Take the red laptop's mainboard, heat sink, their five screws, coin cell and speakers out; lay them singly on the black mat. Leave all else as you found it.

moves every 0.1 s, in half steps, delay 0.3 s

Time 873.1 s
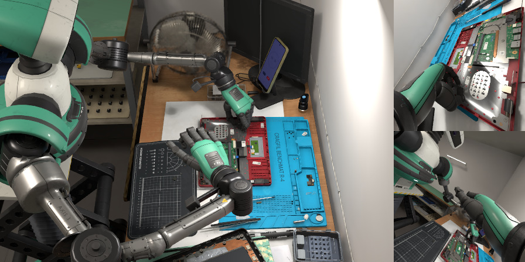C543 R479751492461569560475429566000t564596580i523580605m505584611r486578605l469569591e436730408 L513810582500600500433500574001t518465607i519442608m506456574r490460566l478461560e417764624

L500500500
Li499499501
hold
hold
Li499498501
hold
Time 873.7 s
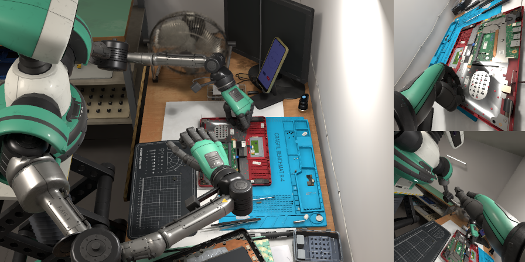C543 R479751492461569560475429566000t564596580i523580605m505584611r486578605l469569591e436730408 L512810582500600500433500574001t517465607i518442608m506456574r490460566l478461560e417764623

L500500500
L500502500
L500504500
L500506500
hold
L500508500
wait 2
Rt501499501i500500501
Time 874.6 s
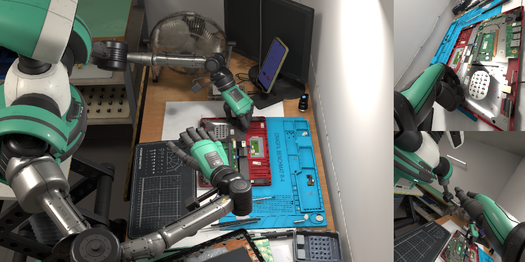C543 R479751492461569560475429566000t564596580i523580605m505584611r486578605l469569591e436730408 L513811582501600500433501574001t517465606i518441607m506456574r490460566l478461560e417764623

Rt509487508i499504508m500494498r500498500
Rt511458527i497513517m500482492r501489496l501494498
Rt490429540i494520516m500469480r502472483l504482493
Rt450413534i494518508m501470470r503467467l507474479 Lt500501500i499498502
Rt444434516i496509502m501481475r503477471l507478474
Rt465463501i498503500l507490480
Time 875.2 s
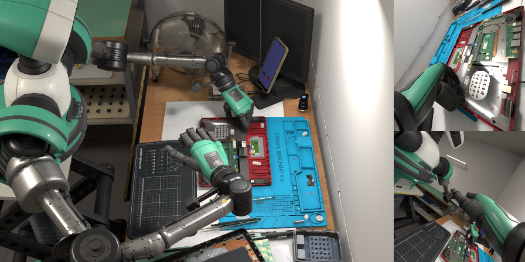C543 R479751492461569560475429566000t576569598i521591620m505570605r487570602l470564590e436730408 L513811582501600500433501574001t517465606i518442607m506456574r490460566l478461560e417764623

Rm501498495r500499494
Rt493495498m500499497r500499495l502500495
hold
R503500506m500499499r500499498 L498508500
R507500513502504500500 Li499497503
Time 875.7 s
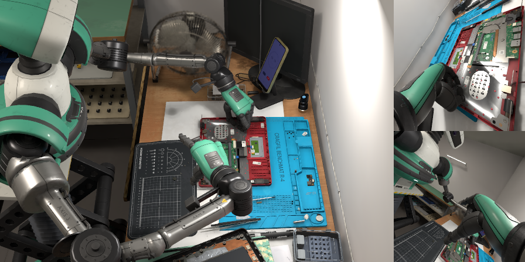C543 R479751492461569560475429566071t521488623i515604624m506545576r490541569l478539562e436730408 L513811582501600500433501574001t517465606i518442607m506456574r490460566l478461560e417764623

R513500525506508497500
R518498536508512495500 Lt500500501
R523498550510516495500
R530496559514520495500
R535496567516524494500
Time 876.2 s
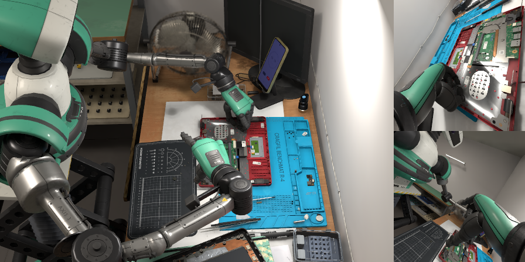C543 R481751496464568563477428565071t515487623i515604624m506543574r490540566l479539560e437731409 L513811582501600499433501574001t517465606i518442608m506456574r490460566l478461560e417764623

R540494574516528494500
R544492580516532494500 Lt500499500i499497503
R551490583518536494500
R555490585518540496500
R559492585516544498500e515528529
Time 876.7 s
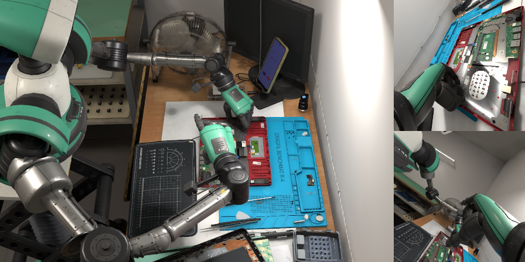C543 R488750511478563575484422561071t515487623i515604624m506543574r490540566l479539560e440735413 L513810582501600500433501574001t517465607i518441608m506456574r490460566l478461560e417764623

R560492580514546501500e513528531 Lt500501500
R560496574512548503500e512534535 Li499496503
R559500568511552505500e508540537
R558508560505554510500
R553514551501554512500
